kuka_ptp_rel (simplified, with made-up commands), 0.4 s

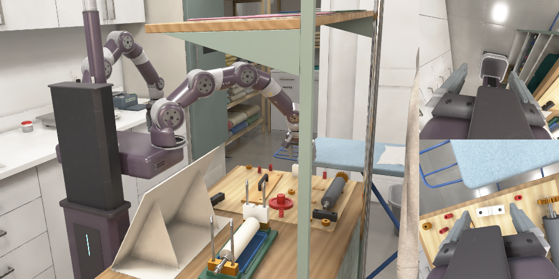R joints 42 52 20 63 33 28 -63, 531 -533 107, 43 -4 -90, -10 -99 -1, 89. L joints -8 24 20 101 0 36 8, 444 134 178, 0 0 -100, 0 -100 0, 94. Torso joints 762. Base. Camera -1117 -1024 693, 83 47 -28, 48 -88 -5

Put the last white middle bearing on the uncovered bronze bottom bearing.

R: PTP_REL {A1 -0.07, A2 2.60, A3 0.42, A4 -2.15, A5 1.09, A6 -0.44, A7 -1.97}
L: PTP_REL {A1 0.01, A2 0.04, A3 -0.01, A4 -0.05, A5 0.00, A6 0.03, A7 -0.01}
